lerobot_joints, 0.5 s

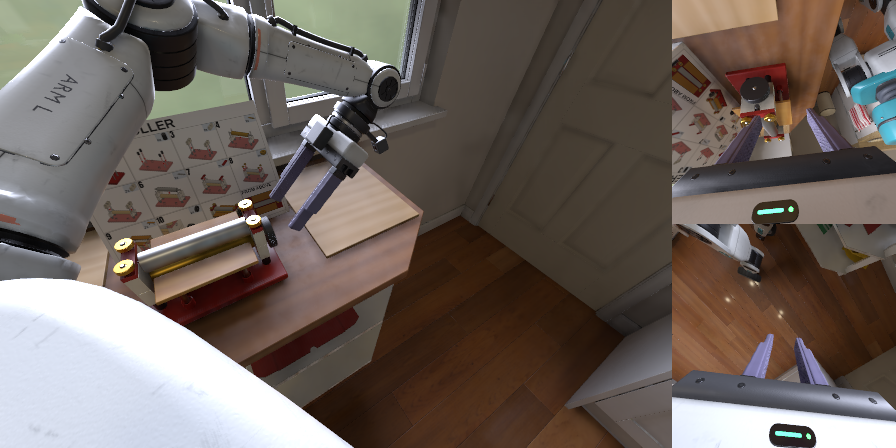R joints 133 73 -118 120 -73 96 121, 361 -339 1062, 0 0 -100, 97 23 0, 40. L joints 114 25 -130 73 125 -115 5, 406 300 1045, -61 35 -71, -49 -87 0, 84. Torso joints 391. Head 30 45. Camera 140 41 1362, 61 35 -71, 50 -87 0
{"right_j1.pos": 133.3, "right_j2.pos": 73.4, "right_j3.pos": -117.9, "right_j4.pos": 119.6, "right_j5.pos": -73.2, "right_j6.pos": 96.2, "right_j7.pos": 120.6, "right_grip.pos": 31, "left_j1.pos": 113.7, "left_j2.pos": 25.1, "left_j3.pos": -130.1, "left_j4.pos": 72.7, "left_j5.pos": 124.8, "left_j6.pos": -115.2, "left_j7.pos": 5.0, "left_grip.pos": 66, "t1.pos": 390.9, "pan.pos": 30.0, "tilt.pos": 45.0}

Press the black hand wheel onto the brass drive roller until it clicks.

{"right_j1.pos": 133.3, "right_j2.pos": 73.4, "right_j3.pos": -117.9, "right_j4.pos": 119.5, "right_j5.pos": -73.2, "right_j6.pos": 96.2, "right_j7.pos": 120.6, "right_grip.pos": 31, "left_j1.pos": 118.8, "left_j2.pos": 16.2, "left_j3.pos": -140.2, "left_j4.pos": 64.7, "left_j5.pos": 133.7, "left_j6.pos": -115.1, "left_j7.pos": -2.3, "left_grip.pos": 66, "t1.pos": 390.8, "pan.pos": 30.0, "tilt.pos": 45.0}
